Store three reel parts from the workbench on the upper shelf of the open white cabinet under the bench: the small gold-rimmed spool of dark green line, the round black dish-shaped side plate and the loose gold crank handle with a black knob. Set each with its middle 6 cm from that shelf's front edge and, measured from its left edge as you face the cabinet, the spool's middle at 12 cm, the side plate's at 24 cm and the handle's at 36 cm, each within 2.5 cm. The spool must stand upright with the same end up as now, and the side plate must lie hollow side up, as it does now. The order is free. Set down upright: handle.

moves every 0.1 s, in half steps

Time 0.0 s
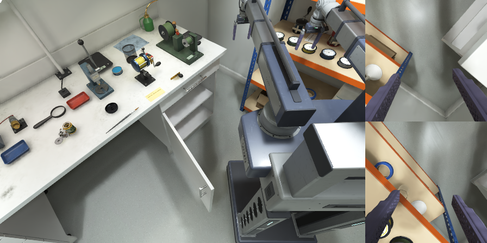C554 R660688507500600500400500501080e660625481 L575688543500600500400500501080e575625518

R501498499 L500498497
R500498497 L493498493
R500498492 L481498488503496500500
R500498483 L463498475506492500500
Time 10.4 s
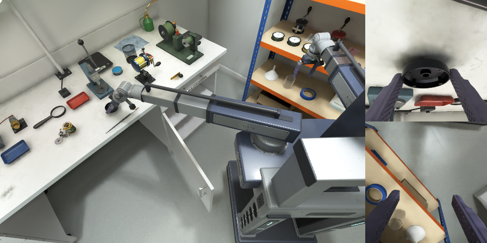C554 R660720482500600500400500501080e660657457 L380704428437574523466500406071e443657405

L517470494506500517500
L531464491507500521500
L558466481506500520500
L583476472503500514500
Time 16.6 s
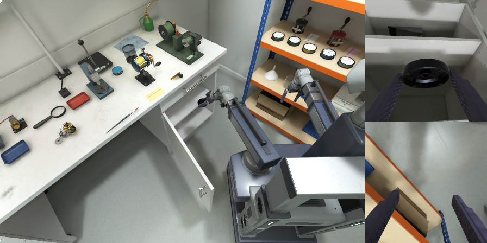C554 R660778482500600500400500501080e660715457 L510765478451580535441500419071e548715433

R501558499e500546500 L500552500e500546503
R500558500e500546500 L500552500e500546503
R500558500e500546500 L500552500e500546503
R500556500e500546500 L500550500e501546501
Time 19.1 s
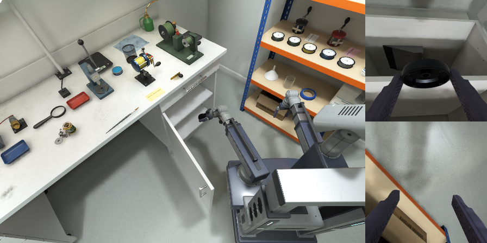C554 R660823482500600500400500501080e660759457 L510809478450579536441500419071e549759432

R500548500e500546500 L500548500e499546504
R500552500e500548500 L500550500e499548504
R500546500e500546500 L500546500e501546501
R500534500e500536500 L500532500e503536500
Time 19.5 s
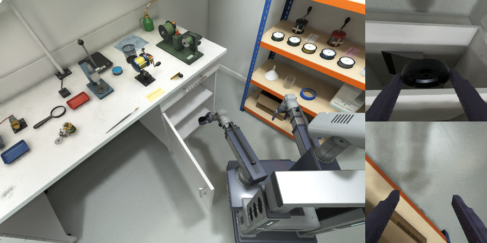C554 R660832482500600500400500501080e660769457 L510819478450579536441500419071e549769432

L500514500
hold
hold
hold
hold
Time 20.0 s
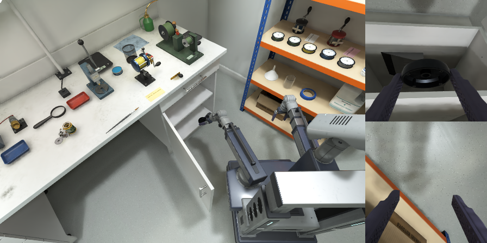C554 R660833482500600500400500501080e660771457 L510820479450579536441500419071e549771432

L492496503500502503500
L482494507501506504500
L465492516504514504500
L452488523506522506500
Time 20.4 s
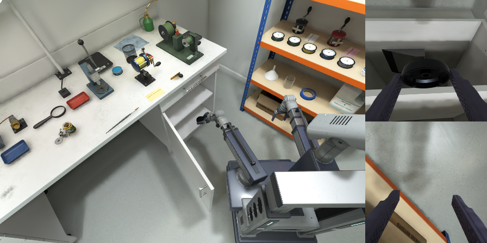C554 R660833482500600500400500501080e660771457 L505819481451577541436500423071e546771432

L440482528507528510500
L433480529509530511500
L427480538509530508500
L423482548509528508500
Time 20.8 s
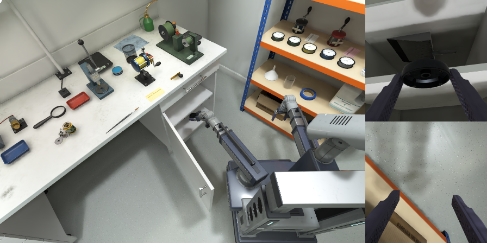C554 R660833482500600500400500501080e660771457 L491816489457572555421500439071e532771432

L426488562506520506500
L432494573503510503500
L436498580500504500500
L445502577499502499500
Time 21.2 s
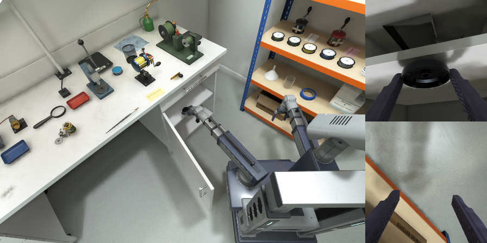C554 R660833482500600500400500501080e660771457 L477815504461570559417500445071e517771444

L457508562494500497500
L470514543491500494500
L485514521491500494500
L494512509491500494500
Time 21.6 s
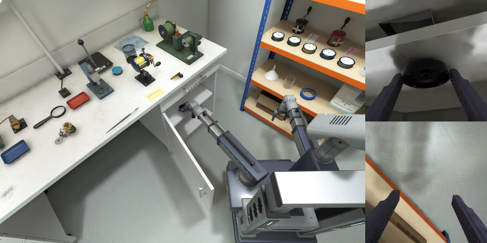C554 R660833482500600500400500501080e660771457 L471818512463575555417500445071e508771457

L499510501493500496500
L499508501496500496500
L500506500496500496500
hold
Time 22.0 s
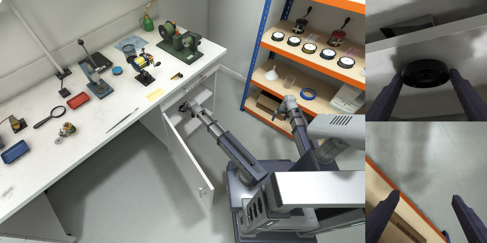C554 R660833482500600500400500501080e660771457 L471819513465578552417500445071e507771459

R500500500
hold
hold
L500498500500500500500
hold
R500498500
hold
L500498500500500500500
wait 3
L500500500499500499510
L500502500
L500502500497500500500
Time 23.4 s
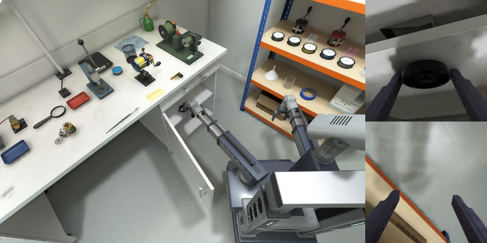C554 R660833482500600500400500501080e660771457 L471820513465578552417500445078e507771459

hold
L503498500
hold
L503496497
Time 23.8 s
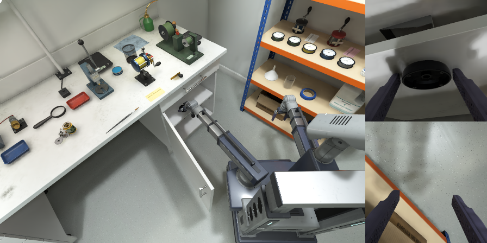C554 R660833482500600500400500501080e660771457 L471820513465578552417499445080e507771460

L501496496
L504494493503500500500
L507492490504500501500
L511490486504500504500
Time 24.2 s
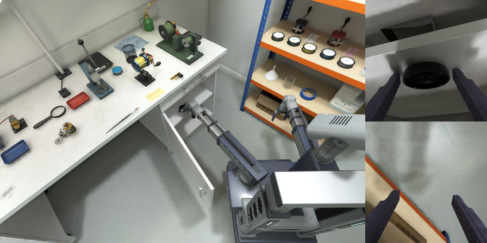C554 R660833482500600500400500501080e660771457 L472819511465577553417500445080e508771457

L515488481506500506500
L522484471509500506500
L529482458509500506500
L539482443509500506500
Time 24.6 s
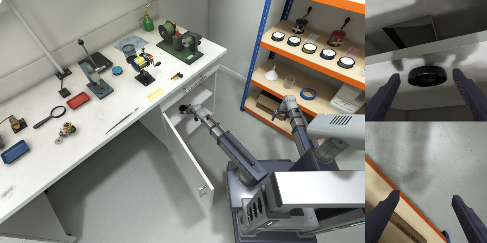C554 R660833482500600500400500501080e660771457 L477816504462573557417500445080e514771449

L547484428507500504500
L544492412503498503500
L529500403499494499500
L505512399491490494500
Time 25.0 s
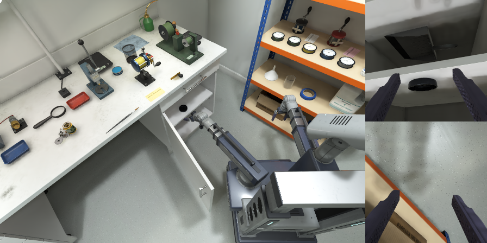C554 R660833482500600500400500501080e660771457 L484816485460571557418500442080e523771431

L487522398487486490500
L474528397484484488500
L471528400483482486500
L477524408484484488500
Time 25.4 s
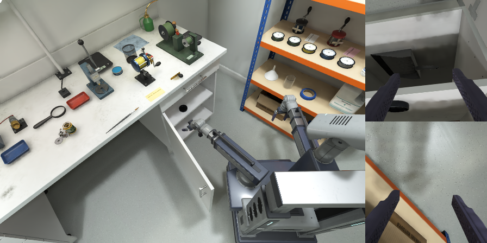C554 R660833482500600500400500501080e660771457 L478821464460580544425500434080e520771419

L483520423488486489500
L489514442491490492500
L494508463494492494500
L497504483496496499500
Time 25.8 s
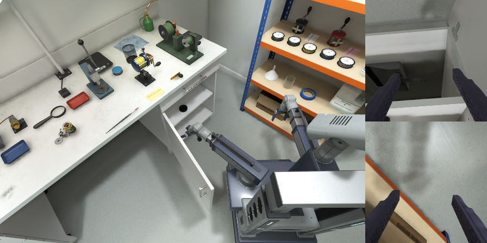C554 R660833482500600500400500501080e660771457 L476824454462585537430500429080e518771413

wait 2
L500498500500500500500
hold
R500496500 L500496500
R500490500e500490500 L501490501e500490500
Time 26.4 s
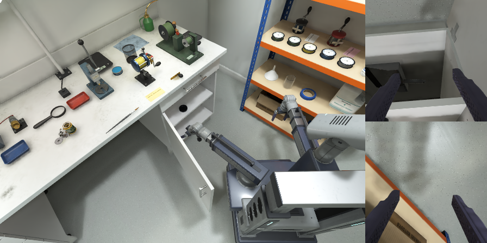C554 R660833482500600500400500501080e660771457 L476824453462585537430499429080e517771413

R500482500e500484500 L501482501e500484500
R500474500e500476500 L501474499e500476500
R500468500e500470500 L501468499e500470500
R500462500e500462500 L500462500e500462500
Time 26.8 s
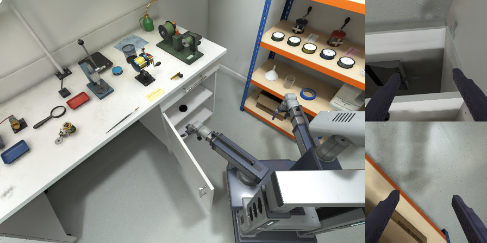C554 R660829482500600500400500501080e660766457 L476819453462585537430499429080e518766413

R500456500e500460500 L500456500e500460500
R501448499e500456500 L500448500e501456499
R501444499e501454499 L500442500e504454496
R501440501e500454500 L500440500e506454494
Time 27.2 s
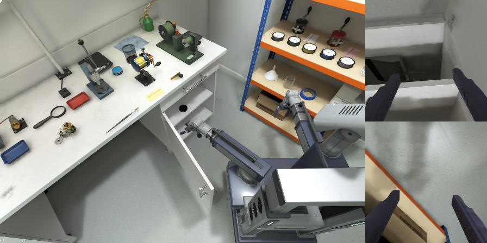C554 R660819481500600500400500501080e660757456 L476810453462584537430499429080e518757413

R501440501e500454500 L500444500e503454497
R500440500e500454500 L500444500e501454499
R500438500e499454499 L500444500e501454499
R500440500e500454500 L500444500e501454499
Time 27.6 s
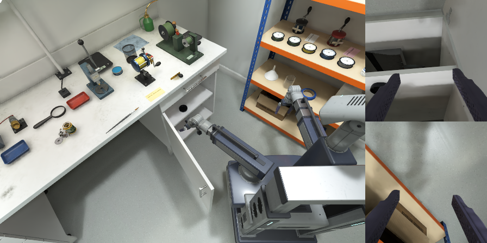C554 R660809482500600500400500501080e660747457 L476799453461584538430499429080e518747412

R500438500e500454500 L500442500e501454499
R500438500e500454500 L500444500e501454499
R500440500e500454500 L503444500e501454499
R500440500e500454500 L501444501e501454499
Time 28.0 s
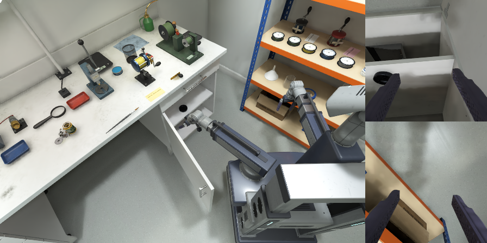C554 R660799482500600500400500501080e660737457 L476789453461584538430499429080e518737412

R500438500e500454500 L500444500e501454499
R500438500e500454500 L500442500e501454499
R500440500e500454500 L501446499e500454500
R501440499e500454500 L500446500e500454500
